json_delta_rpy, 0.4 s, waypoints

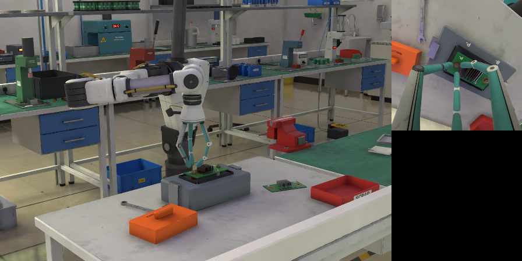R 388 -322 135, 0 0 -100, 12 99 0, 21, tips 0 -17 200, 15 8 199, -14 9 199. Base. Camera 1605 -1598 671, -67 71 -23, 73 68 -1

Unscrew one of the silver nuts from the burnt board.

{"arm": {"position": {"x": 1.4, "y": -0.1, "z": -26.2}, "thumb": {"thumb_x": 0.0, "thumb_y": 0.1, "thumb_z": 0.0}, "index": {"index_x": -0.3, "index_y": 0.4, "index_z": 0.2}, "middle": {"middle_x": -0.8, "middle_y": 0.0, "middle_z": -0.3}}, "base": {"forward": 0.3, "left": -0.6, "turn_left": 0.0}}
